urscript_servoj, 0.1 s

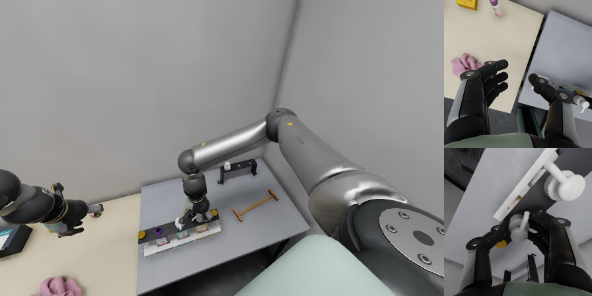R joints 83 32 -106 107 -72 -12 132, 453 -136 992, 0 0 -100, 85 53 0, 30, tips 0 -23 145, 23 18 146, 0 25 147, -23 17 146. L joints 111 40 -124 112 -57 -11 -111, 579 206 1117, 35 -2 -94, 1 -100 3, 35, tips 0 28 144, 23 -25 147, 0 -25 146, -23 -25 146. Torso joints 924. Base. Camera 128 -43 1658, 64 -39 -66, -52 -86 0
servoj([1.4495, 0.5596, -1.8559, 1.8696, -1.2630, -0.2035, 2.3041]) # right
rq_move(195) # right
set_thumb([0.000, -0.023, 0.145]) # right
set_index([0.023, 0.018, 0.146]) # right
set_middle([0.000, 0.025, 0.147]) # right
set_ring([-0.023, 0.017, 0.146]) # right
servoj([1.9344, 0.6971, -2.1591, 1.9467, -0.9955, -0.1986, -1.9364]) # left
rq_move(184) # left
set_thumb([0.000, 0.028, 0.144]) # left
set_index([0.023, -0.025, 0.147]) # left
set_middle([0.000, -0.025, 0.146]) # left
set_ring([-0.023, -0.025, 0.146]) # left
set_torso([0.924])
set_base([0.000, 0.000, 0.0000])

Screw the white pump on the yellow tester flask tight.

servoj([1.4275, 0.5633, -1.8286, 1.8635, -1.2823, -0.2131, 2.6621]) # right
rq_move(194) # right
set_thumb([0.000, -0.024, 0.145]) # right
set_middle([0.000, 0.025, 0.148]) # right
set_ring([-0.023, 0.018, 0.146]) # right
servoj([1.9325, 0.6968, -2.1597, 1.9459, -0.9938, -0.1999, -1.9371]) # left
set_thumb([0.000, 0.027, 0.144]) # left
set_torso([0.925])
